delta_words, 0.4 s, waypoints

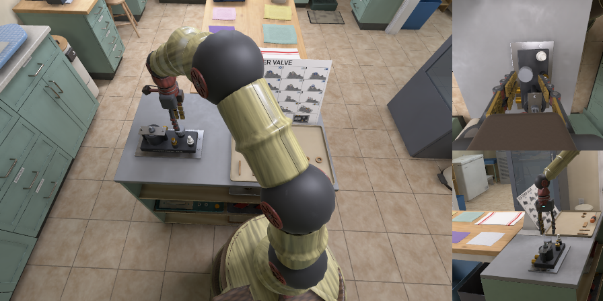R -198 712 569, 0 100 0, -4 0 -100, 51. Camera 861, 0 86 51, 100 0 0

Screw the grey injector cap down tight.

R right 32 up 63 near 48 ccw 40
